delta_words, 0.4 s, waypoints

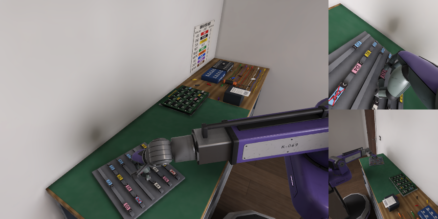R -79 613 478, 3 100 3, -63 0 78, 11, tips 18 25 104, 18 69 105, 7 34 80, -8 30 72, -17 31 64. Base. Camera 654, 1 55 83, 100 -2 0

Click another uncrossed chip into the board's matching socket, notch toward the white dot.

R right 53 up 3 away 112 tipnear 1 cw 15 tipleft 1 close 11t500509497i502490496m500500496r500500496l501500498 B500500500
